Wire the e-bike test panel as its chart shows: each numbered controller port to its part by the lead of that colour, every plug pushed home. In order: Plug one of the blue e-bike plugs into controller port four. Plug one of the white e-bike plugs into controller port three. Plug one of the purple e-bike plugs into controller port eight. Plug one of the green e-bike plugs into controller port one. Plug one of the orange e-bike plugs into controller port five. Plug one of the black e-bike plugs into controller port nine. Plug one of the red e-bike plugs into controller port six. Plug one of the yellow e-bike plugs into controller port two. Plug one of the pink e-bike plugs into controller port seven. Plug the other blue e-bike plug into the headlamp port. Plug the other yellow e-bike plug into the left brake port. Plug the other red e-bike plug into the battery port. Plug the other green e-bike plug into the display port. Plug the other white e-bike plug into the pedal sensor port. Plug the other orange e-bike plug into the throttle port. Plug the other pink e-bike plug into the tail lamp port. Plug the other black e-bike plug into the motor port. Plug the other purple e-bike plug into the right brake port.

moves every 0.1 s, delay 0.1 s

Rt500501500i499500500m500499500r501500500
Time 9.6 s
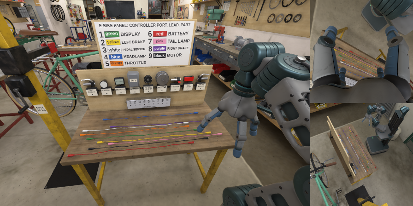C535 R564589333500600500400500510161t500407658i593500658m500593658r407500658e572557269 E505535

Rt500508501i498500500m500498500r502500500
Rt500519504i488500504m500488504r519500506
Rt500520504i487500504m500487504r519500506
Rt500520502i487500503m500487503r519500505
Rt500516499i491500501m500491501r520500503
Rt500513498i493500500m500493500r520500502
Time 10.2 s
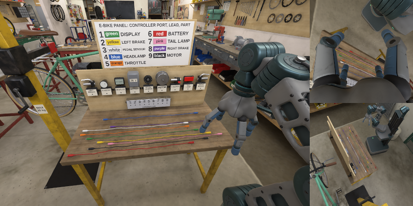C535 R564589333500600500400500510134t500428662i581500661m500581661r424500663e572557269 E505535

Rt500513497i493500500m500493500r520500501
Rt500511497i492500500m500492500r520500500
Ri492500500m500492500r520500499
Ri492500500m500492500r519500498
Ri493500500m500493500r519500497
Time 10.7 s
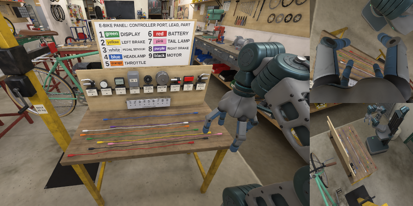C535 R564589333500600500400500510103t500448658i570500661m500570661r452500665e572557269 E505535

Ri493500499m500493499r519500496
Ri494500499m500494499r519500495
Ri494500499m500494499r518500494 B500500501
Ri494500498m500494498r518500492 B500500507
Ri494500498m500494498r517500492 B500500518
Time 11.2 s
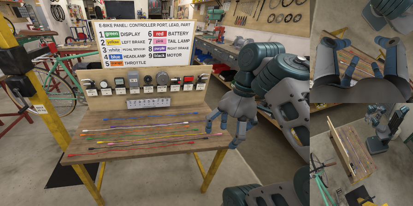C535 R564589333500600500400500510093t500449657i560500660m500560660r480500659e572557269 E505535

Ri495500498m500495498r517500491 B500500531
R499500500i495500498m500495498r516500490 B500500542
Rr515500489 B500500552
R499500500r515500488 B500500560
Rr514500488 B500500567
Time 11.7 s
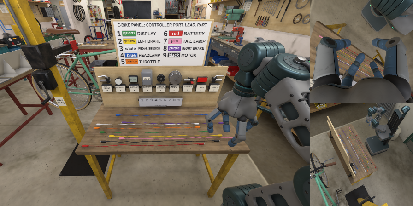C535 R564589333500600500400500510085t500449657i552500658m500552658r504500646e572557269 E505535

Rr513500487 B500500572
Rr510500489 B500500576
Rr506500491 B500500578
Rr504500492 B500500578
Rr502500494 B500500575
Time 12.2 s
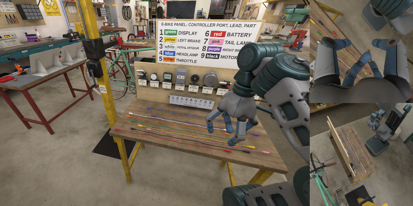C535 R564589333500600500400500510084t500449657i551500657m500551657r521500630e572557269 E505535

Rr502500494 B500500570
Rr502500494 B500500564
Rr501500494 B500500557
Rr501500494 B500500547
Rr501500494 B500500536
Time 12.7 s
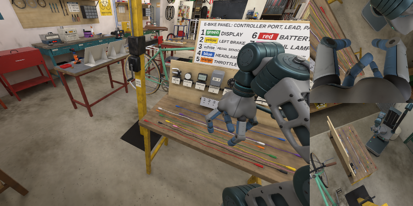C535 R564589333500600500400500510084t500449657i551500657m500551657r524500621e572557269 E505535

Rr501500494 B500500525
R501500500r500500494 B500500514
Rr500500494 B503500504
Rr500500494 B511500499
Rr500500493 B523500498
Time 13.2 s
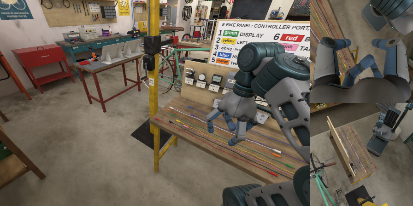C535 R564589333500600500400500510084t500449657i551500657m500551657r524500612e572557269 E505535

Rr500500493 B535500499
Rr500500493 B546500500
Rr499500494 B554500500
Rr499500494 B559500500
B563500500
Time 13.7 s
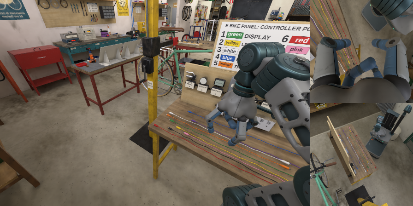C535 R564589333500600501400500510084t500449657i551500657m500551657r524500602e572557269 E505535

B564500500
B562500500
B557500500
B551500500
B542500500
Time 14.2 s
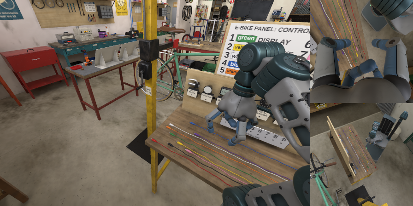C535 R564589333500600500400500510084t500449657i551500657m500551657r523500598e572557269 E505535

B531500500
B519500500
B508500498
B501500489
B499500474
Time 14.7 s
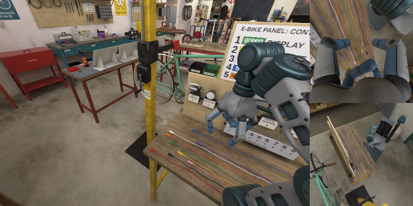C535 R564589333500600500400500510084t500449657i551500657m500551657r523500598e572557269 E505535

R501500500 B499500458
B500500445
R501500499 B500500436
B500500431
B500500432
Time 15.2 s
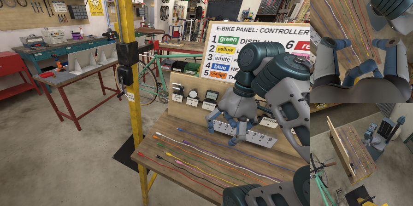C535 R564589333500600500400500510084t500449657i551500657m500551657r523500598e572557269 E505535

B500500438
B500500448
B500500461
B500500477
hold
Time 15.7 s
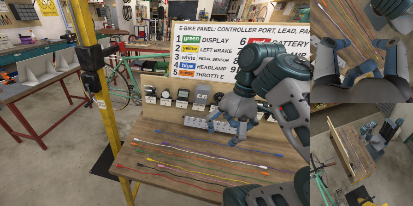C535 R564589333500600500400500510084t500449657i551500657m500551657r523500598e572557269 E505535

R499500501
hold
hold
hold
E499500
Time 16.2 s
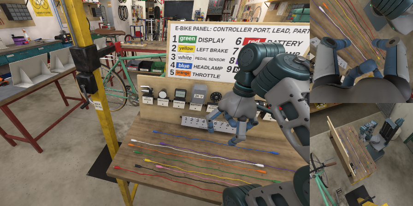C535 R564589333500600500400500510084t500449657i551500657m500551657r523500598e572557269 E505535

E486504
E458511
E425520
E401526
E396527
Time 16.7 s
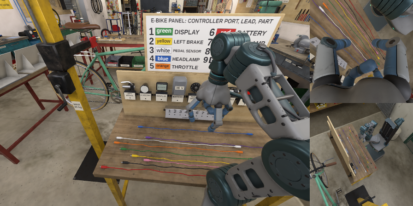C538 R542588345500600500401500490084t500449657i551500657m500551657r523500598e562555283 E494538

E412523
E444514
hold
hold
hold
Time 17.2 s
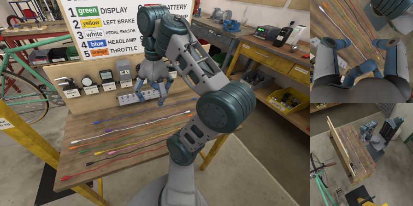C543 R498586353500600500411500455084t500449657i551500657m500551657r523500598e538553303 E473543

hold
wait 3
R500500500500501500500
R499501501500504500500
R498503501500507501500
R497505501501511502500e505500500
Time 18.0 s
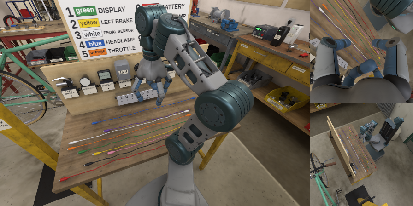C544 R497586354500600500409500457084t500449657i551500657m500551657r523500598e538553304 E473543

R496506502501516502500e507500501
R496507503501520502500e507500501
R495508503501523503500e508500500
R494509502501526504500e509500500
R494511503501530504500e510500500
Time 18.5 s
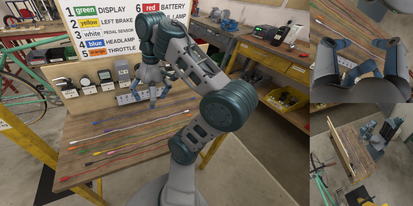C544 R494590355496600503401496491084t500449657i551500657m500551657r523500598e541553304 E473543

R494512503501533504500e510500500
R494513502500535505500e511500499
R494513502500537506500e512500499
R493514502500539507500e512500499
R494514501500540507500e513500499
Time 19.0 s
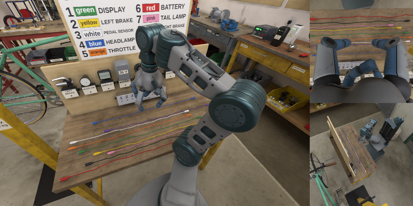C544 R491597356491599508415488551084t500449657i551500657m500551657r523500598e546553304 E473543

R494514500499541507500e513500499
R495514500499541508500e513500500
R494514499499541509500e513500499
R496514498499541509500e512501498
R497513499498540509500e511500497
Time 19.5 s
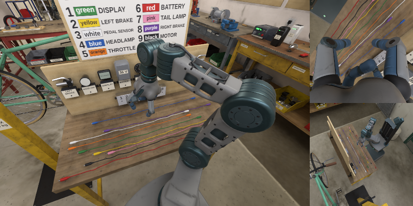C544 R488605357485598515476481595084t500449657i551500657m500551657r523500598e552553303 E473543

R497512499498537510500e511499497
R499512499498536510500e511501496
R499511498499534510500e510501498
R498511499499531510500e509500497
R500509498498528509500e508500496
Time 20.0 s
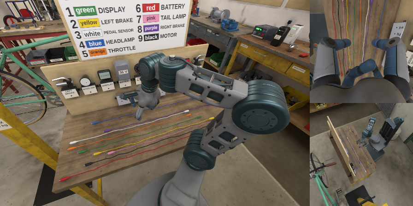C544 R486612357482595524543486589084t500449657i551500657m500551657r523500598e557553302 E473543

R501508498498526509500e507500497
R500507499499522508500e506500498
R500506499499518507500e505500498
R500504499499515506500e504500498
R499503500499511504500
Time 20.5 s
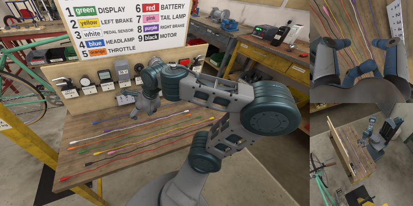C544 R486616357479593529577497564084t500449657i551500657m500551657r523500598e561553301 E473543

R500502500499507503500
R500501500500504502500
hold
hold
R507503504499504499500
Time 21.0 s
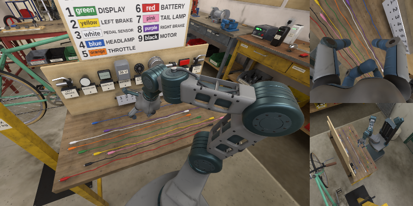C544 R486616357479593531583500556084t500449657i551500657m500551657r523500598e562553301 E473543

R515505510498508499500
R522507516497513500500
R527509520497516500500
R530510522496518499500
R530510523496519499500
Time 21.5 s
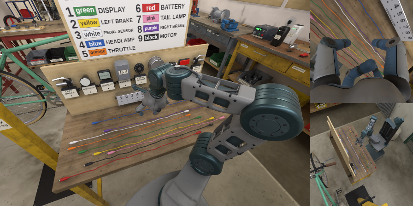C544 R497620364486594530592502538084t500449657i551500657m500551657r523500598e560553298 E473543

R530510523497519500500
R531510523497519501500
R531510523497519501500
R530510523497518501500
R530510523497518501500
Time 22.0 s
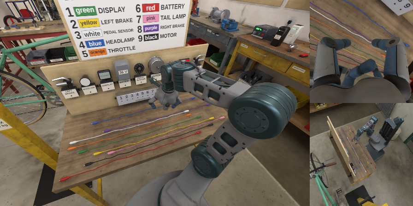C544 R513625376495596527600504504084t500449657i551500657m500551657r523500598e555552298 E473543

R531510523497519501500
R531511523497519501500
R531511523497518501500
R531510523497518502500
R531510523498519502500
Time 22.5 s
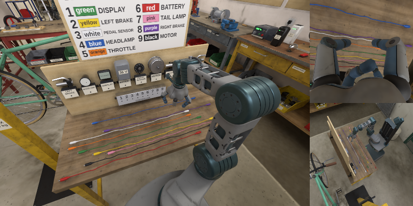C544 R530631388500598521595506471084t500449657i551500657m500551657r523500598e551552306 E473543

R531510523498519502500
R531510523498518503500e505506524
R532510523498518503500
R532511523498518503500
R530511524499518503500
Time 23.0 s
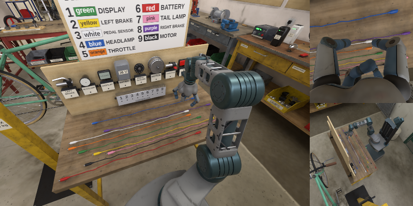C544 R546636400501599515579508440084t500449657i551500657m500551657r523500598e551554319 E473543

R531511523499519503500
R532510522499519503500
R532510523499518503500
R532510524500518503500
R530511525500518503500
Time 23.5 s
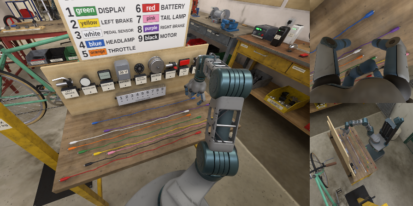C544 R563642412500599512554510417084t500449657i551500657m500551657r523500598e556560333 E473543

R522513533500516503500
R512515542501513502500e507528539
R500518545501507501500
R492519540
R490521527
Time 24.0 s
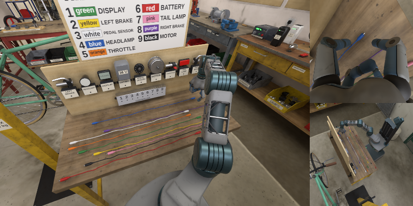C544 R570650431498599511534511407084t500449657i551500657m500551657r523500598e560572352 E473543

R494521514
R499513504
R499505501
hold
hold
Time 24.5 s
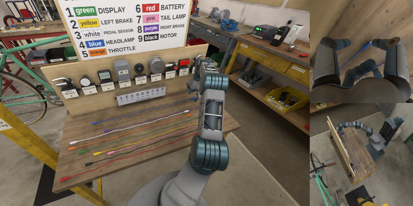C544 R568657437498599512534512407084t500449657i551500657m500551657r523500598e558579359 E473543

hold
Rt500517501i494500500m500491502
Rt500511504m500493503
Rt500512504m500493503
Rt500515501m500493502
Rt500519498m500492501
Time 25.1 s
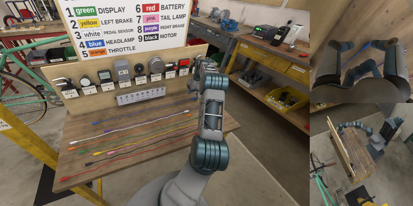C544 R568657437498599512534512407066t500460661i547500657m500545660r523500598e558578359 E473543

Rt500520496m500490501
Rm500489500
Rm500488499
Rm500487498
Rm500487497
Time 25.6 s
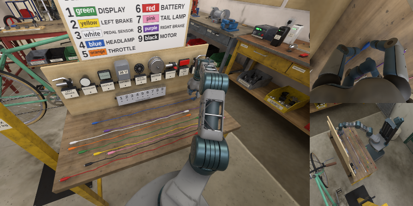C544 R568657437498599512534512407030t500483657i546500657m500532661r523500598e558578359 E473543

Rm500488497
hold
hold
R501506500500501501500
R501512501
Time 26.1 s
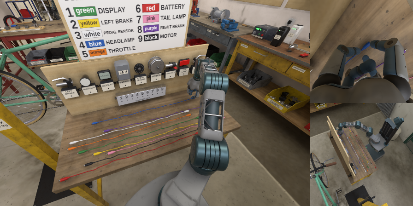C544 R568657437498599512534512407014t500484657i546500657m500517658r523500598e558578359 E473543

R501514501499501501500
R500511501
R500509501
R500507501
R500504500
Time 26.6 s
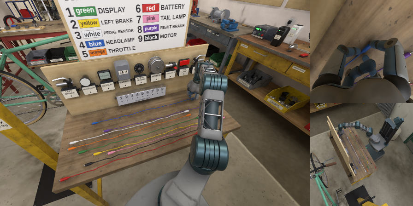C544 R569663437497599512533512406014t500484657i546500657m500516657r523500598e559581361 E473543

Ri499500500
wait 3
Rt500502500m500498500
hold
Ri499500500
Rt500502500m500498499
Rt500502500m500497499
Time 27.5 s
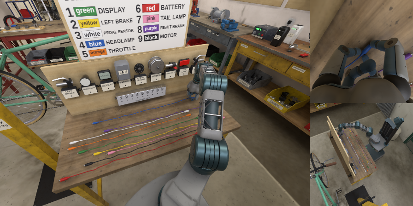C544 R569664437497599512533512406009t500486657i546500657m500514657r523500598e559581361 E473543

hold
Rt500502500
Rt500503499m500498499
Rt500503499m500498499
Rt500503499m500498499
Rt500503499
hold
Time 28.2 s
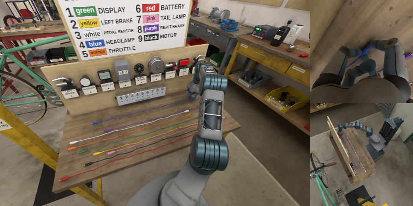C544 R569664437497599512533512406004t500489657i546500657m500512656r523500598e559581361 E473543

hold
R500500500
R499498500
R499494500501501498500
R499491499502501495500
R499488498503501492500
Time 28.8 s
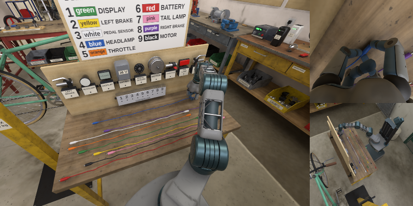C544 R569663437498599512533512406003t500490657i546500657m500512656r523500598e558580360 E473543

R499488497503501491500
R499487498503501491500
R499487498503501490500
R499489498503501491500
R499491498502501493500
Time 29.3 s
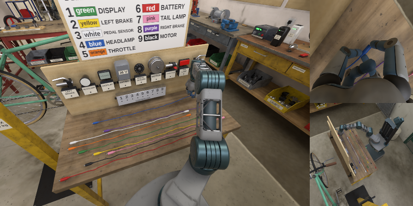C544 R569656436513598518533512406003t500490657i545500657m500512656r523500598e551574356 E473543

R500495499501501496500
hold
hold
hold
Ri489500500
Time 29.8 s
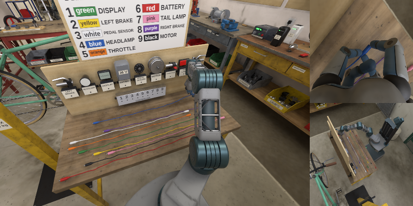C544 R569654436520596520532512406003t500490657i545500657m500512656r523500598e548572355 E473543

Ri493500502
Ri493500502
Ri492500501
Ri490500500
Ri489500499
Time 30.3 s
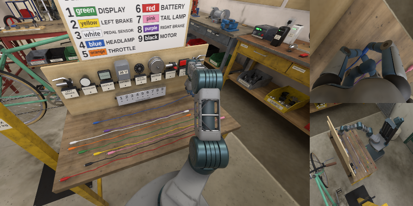C544 R569654436520596519532512406003t500490657i536500659m500512656r523500598e548572355 E473543

Ri488500498
hold
hold
hold
hold
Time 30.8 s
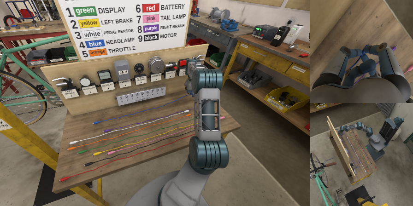C544 R569654436520596519532512406003t500490657i523500658m500512656r523500598e548572355 E473543

R500498499
R499491494i498500500
R500483486
R504481474e507484473
R506485464500499499500i498500500
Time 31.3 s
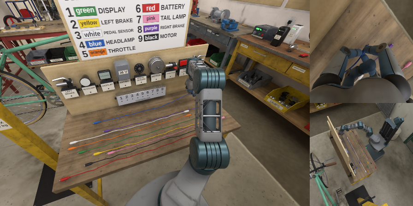C544 R569649432520596520533512406003t500490657i523500658m500512656r523500598e548569352 E473543

R497490462500494498500
R482493467500488497500i497500499
R471496476500485495500
R466498483501484494500
R463499488501483494500
